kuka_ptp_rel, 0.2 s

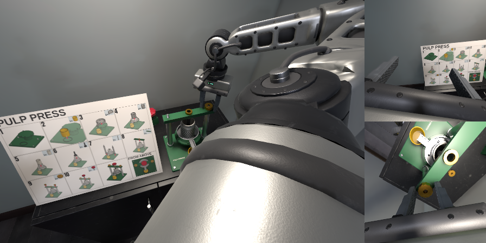R joints 61 116 -77 126 -88 72 -87, 227 -466 197, 0 0 -100, 99 13 0, 40. L joints 38 53 -10 138 -110 70 0, 425 150 423, 69 -61 -39, -72 -63 -30, 110. Torso joints 483. Base. Head -57 47. Camera 83 -67 555, 37 -57 -73, -84 -54 0

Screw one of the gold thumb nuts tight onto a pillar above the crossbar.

R: PTP_REL {A1 2.22, A2 -0.24, A3 -1.67, A4 0.06, A5 -0.69, A6 0.83, A7 -11.82}
L: PTP_REL {A1 -0.32, A2 0.04, A3 0.09, A4 0.04, A5 -0.08, A6 -0.17, A7 -0.10}
SET_torso({t1 1.0})
